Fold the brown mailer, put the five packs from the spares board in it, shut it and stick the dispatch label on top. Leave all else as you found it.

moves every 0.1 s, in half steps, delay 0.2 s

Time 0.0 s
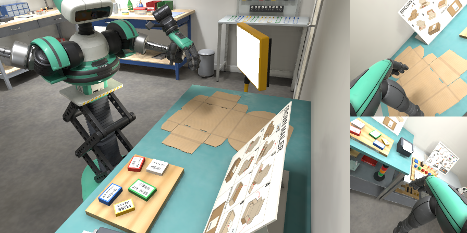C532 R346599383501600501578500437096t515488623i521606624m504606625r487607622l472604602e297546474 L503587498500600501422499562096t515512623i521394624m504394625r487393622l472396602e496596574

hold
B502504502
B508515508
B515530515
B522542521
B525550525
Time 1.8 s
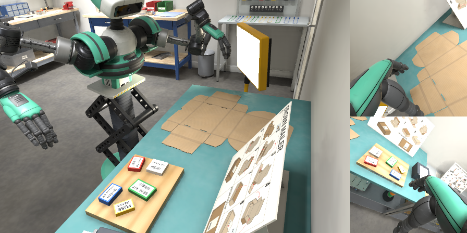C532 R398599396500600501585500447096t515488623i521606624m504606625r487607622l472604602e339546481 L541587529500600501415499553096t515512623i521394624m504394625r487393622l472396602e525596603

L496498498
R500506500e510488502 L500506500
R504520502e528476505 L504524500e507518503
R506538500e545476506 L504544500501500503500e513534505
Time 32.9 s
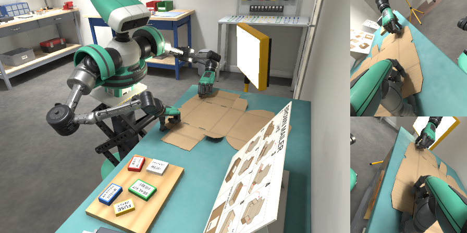C532 R485652481506600507563490577029t516517607i516578608m506544574r490540566l479539560e387617446 L530651549496599491542510590028t516483607i516423607m506456575r490460566l479461559e510624648

hold
hold
Lt500501500
L500502500
hold
L500504500
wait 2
L499504497t501501500
R502502501
R503502503 L498504495
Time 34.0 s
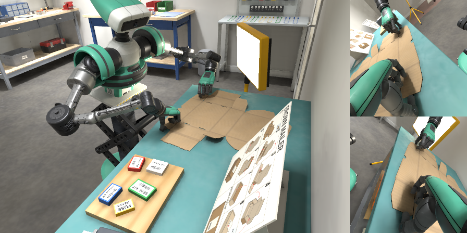C532 R485652481506600507563490577029t516516607i516578608m506544574r490540566l479539560e387617446 L530651549496600491542510590029t516483607i516423607m506456575r490460566l479461559e510624647

R503502503
R503502503 L497504497t501501500
L497504497
hold
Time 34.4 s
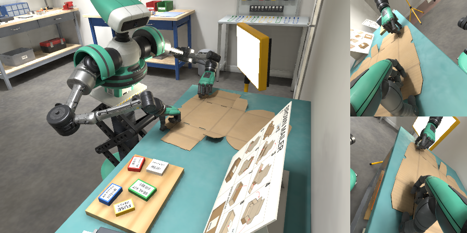C532 R485652481506600507563490577030t516516607i516578608m506544574r490540566l479539560e388618446 L529651549496600491542510590029t516484607i516423607m506456575r490460566l479461559e510624647

R501502503 L497504497
R503502503
L497504497
hold
L495504496t500499500
R503502503t501501500
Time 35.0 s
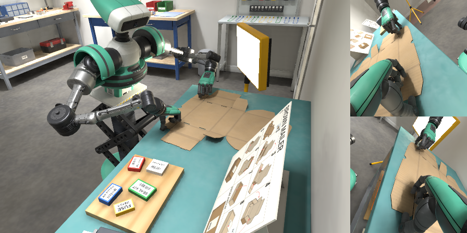C532 R486652481506600507563490577031t516515607i516578608m506544574r490540566l479539560e388618446 L529651549496600491542510590030t516485607i516423607m506456575r490460566l479461559e510624647

hold
Lt501498499
Rt500502499 L497506497
hold
Rt500503499 L495504496t500497499
R501492507503504499500 L494494493
R503476512504506500500t500503499 L492478488
R512450523 L485452479497500503500
R517432531503502499500 L480432470
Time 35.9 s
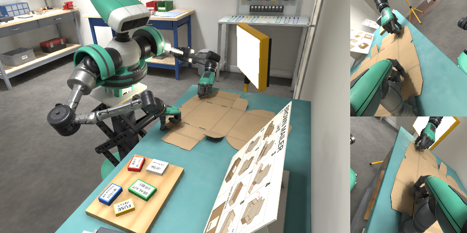C532 R486651481506600507564490576031t516515608i516578608m506544574r490540566l479539560e388617446 L529651548496600491542509590030t516485608i516423607m506456575r490460566l479461559e511624646

R518442534t500506497 L478442471t501494497
R514468528t501507496 L480468474t501492496
R510492517t501506497
Rt502504498 L494504489t501495498
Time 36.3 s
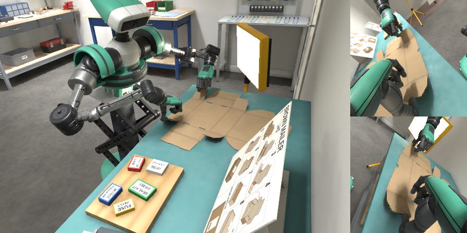C532 R488640485507599508566490575031t515515607i516578608m506544574r490540566l479539560e393617445 L527639545496599490542510590030t516485607i516422607m506456575r490460566l479461559e514623642

R504508506 L495510491499502502500
Lt501499499
Rt502499500
R504510506 L495510491t501500500
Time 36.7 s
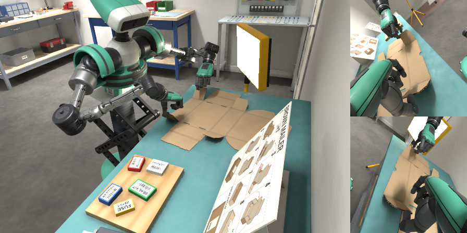C532 R488638486507599507566490575026t515520605i516578608m506544574r490540566l479539560e394617445 L526637544496599491542510590026t516480605i516423607m506456575r490460566l479461559e515623641

R519498523503510499500t502498500 L486498472498490504500t500501500
R537482546503522499500t503498500 L472484447498478504500
R549482560504532500500 L466484431498468504500t500501500
R548494555504538500500t503497501 L470496433499462502500t501502501
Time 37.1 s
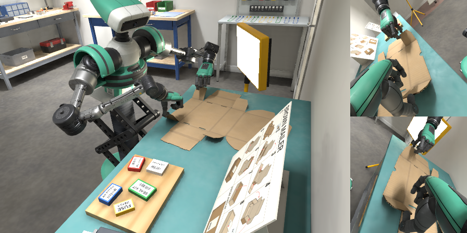C532 R490636488508599507569490572027t515519606i516578608m506544574r490540566l479539560e397617445 L525636541496599490538510592027t516481606i516423607m506456575r490460566l479461559e516623638

R538506538503542499500 L482508449497458501500t500503501
R526514522503544499500t502496501 L492516468497456501500t499503501
R515528506503544499500 L501528483497456501500t498504501
R509540499503544499500t501495501 L504536491497458501500
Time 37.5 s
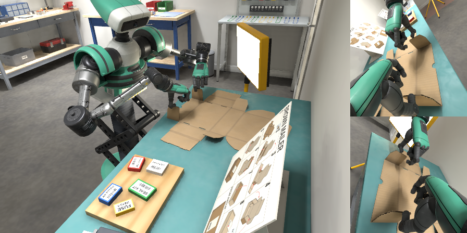C532 R499635498509599505587490548027t517519606i516578608m506544574r490540566l479539560e405620446 L520635530499599490509510599028t517482606i516423607m506456575r490460566l479461559e517625633

R509546499501542498500t500496500 L503538488497458501500
R513540505501542498500t499498500 L498540484500458500500
R518546519500536500500t499499500 L489544476500466500500
R521552526500526500500 L485550470500474500500
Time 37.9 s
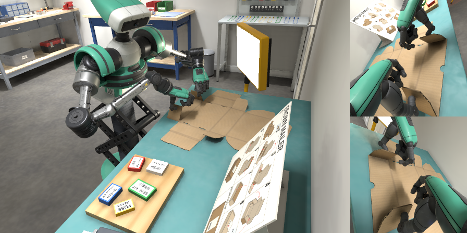C532 R501642498510599503596489524031t518515607i516578608m506544574r490540566l479539560e405624448 L521641528501599489483511598030t516485607i516423607m506456575r490460566l479461559e515628634

R517540522500514500500t499500499 L487538475500486500500
R509518510t499501499 L492520488t501500500
Rt499501499 Lt501499500
Rt500501499
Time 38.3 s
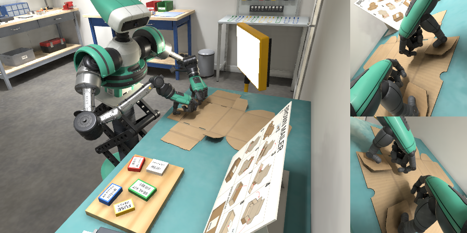C532 R504650501510599502599490509031t516515607i516578608m506544574r490540566l479539560e409629451 L519649523502599490468511594030t515485607i516423607m506456575r490460566l479461559e513633630

hold
R498488495500496500500 L505488504500504500500
R489452485500484500500e491466481 L511454515500516500500
R481424473498472499500 L519426527499528497500
